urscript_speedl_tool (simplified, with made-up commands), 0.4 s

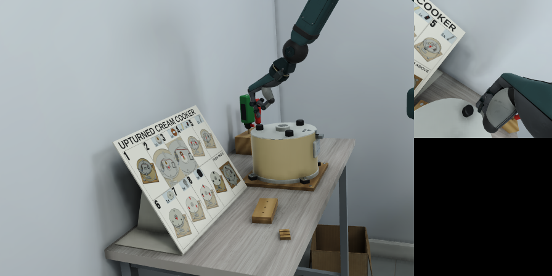R 143 292 1390, -7 100 5, -79 -9 61, 0, tips 21 44 80, 18 48 124, 6 44 74. Base. Camera 499, -2 25 97, 100 10 0

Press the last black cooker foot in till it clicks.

speedl(in_tool([-0.014, -0.061, -0.046, 0.03, 0.00, 0.02]), a=5)
rq_move(255)
set_thumb([0.000, 0.000, 0.000])
set_index([-0.003, 0.001, 0.000])
set_middle([0.000, 0.000, 0.000])
set_base([0.000, 0.000, 0.000])
